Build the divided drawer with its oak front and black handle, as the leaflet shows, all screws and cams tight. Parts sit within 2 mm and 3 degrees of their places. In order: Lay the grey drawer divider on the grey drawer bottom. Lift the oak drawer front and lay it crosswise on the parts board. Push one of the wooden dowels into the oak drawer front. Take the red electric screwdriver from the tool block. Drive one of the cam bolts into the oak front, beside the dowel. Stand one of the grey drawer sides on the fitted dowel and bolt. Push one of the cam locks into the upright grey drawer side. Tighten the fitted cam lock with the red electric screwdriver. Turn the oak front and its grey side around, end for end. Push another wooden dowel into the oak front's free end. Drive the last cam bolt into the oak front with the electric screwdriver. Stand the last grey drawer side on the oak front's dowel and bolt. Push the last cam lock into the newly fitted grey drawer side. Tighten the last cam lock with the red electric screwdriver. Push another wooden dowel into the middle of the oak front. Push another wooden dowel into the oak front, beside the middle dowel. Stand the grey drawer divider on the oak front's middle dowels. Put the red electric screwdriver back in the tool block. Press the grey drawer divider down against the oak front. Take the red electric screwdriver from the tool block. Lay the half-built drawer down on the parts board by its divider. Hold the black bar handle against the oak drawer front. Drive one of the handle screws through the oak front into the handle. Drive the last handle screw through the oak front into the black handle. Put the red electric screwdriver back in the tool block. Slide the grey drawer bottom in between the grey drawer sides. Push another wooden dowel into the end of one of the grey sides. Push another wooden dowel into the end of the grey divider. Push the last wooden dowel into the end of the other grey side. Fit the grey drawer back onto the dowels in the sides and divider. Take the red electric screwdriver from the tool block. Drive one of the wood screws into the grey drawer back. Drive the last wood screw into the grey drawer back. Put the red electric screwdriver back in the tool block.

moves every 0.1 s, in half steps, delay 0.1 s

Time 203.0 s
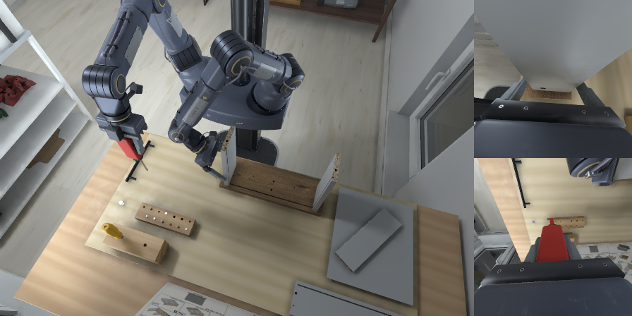C559 R426671355496599488596501473042e439607440 L492729372568570478470500405100e497627403

hold
hold
hold
L503504503502500504510
hold
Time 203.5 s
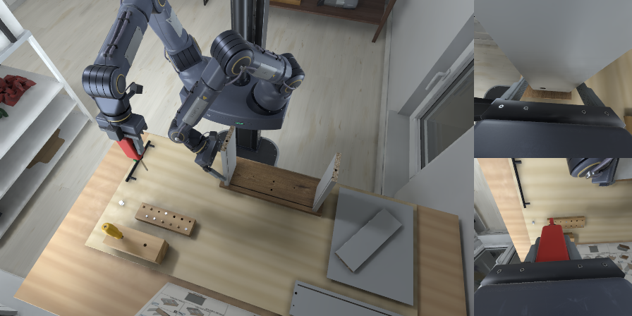C559 R426671355496599488596501473042e439607440 L492729372568570478469500405100e497627403

hold
hold
hold
hold
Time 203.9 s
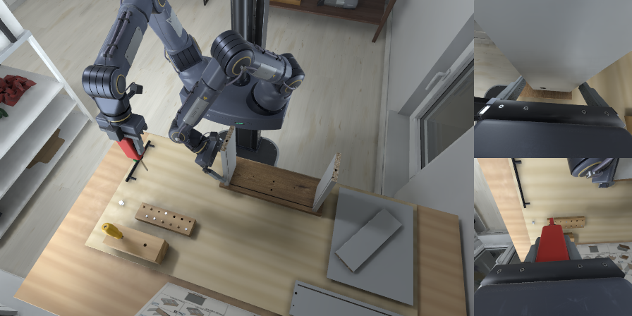C559 R426671355496599488596501473042e439607440 L492730372568570478470500405110e497627403

L501500501
hold
hold
L495492503
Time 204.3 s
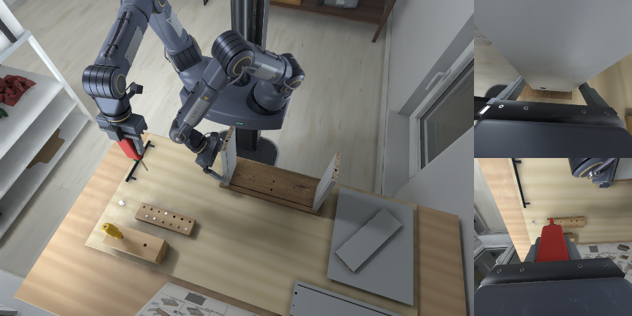C559 R426671355496599488596501473042e439607440 L492730372567571479470500405110e498626403

L486484506
L475472510e500496506
R501498501 L467460513e503492508
R497502497 L467448516503504508500
